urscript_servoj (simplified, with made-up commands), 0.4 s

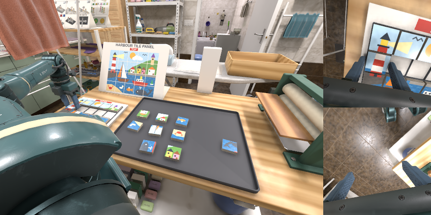R joints -13 131 37 94 -48 103 -153, 380 -338 1098, 0 0 -100, 0 100 0, 110. L joints 90 109 -87 55 -92 93 -22, 131 783 830, 0 0 -100, 52 -85 0, 54. Torso joints 249. Base. Head 49 34. Camera 88 66 1196, 55 62 -56, 75 -66 0
right: servoj([-0.2309, 2.2863, 0.6442, 1.6331, -0.8376, 1.7903, -2.6724])
right: rq_move(0)
left: servoj([1.5652, 1.8947, -1.5137, 0.9564, -1.6012, 1.6166, -0.3889])
left: rq_move(130)
set_torso([0.249])
set_base([0.000, 0.000, 0.0000])
set_head([0.8475, 0.5920])

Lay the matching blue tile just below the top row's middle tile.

left: servoj([1.5377, 1.9029, -1.4137, 1.0106, -1.6307, 1.6856, -0.3449])
left: rq_move(116)
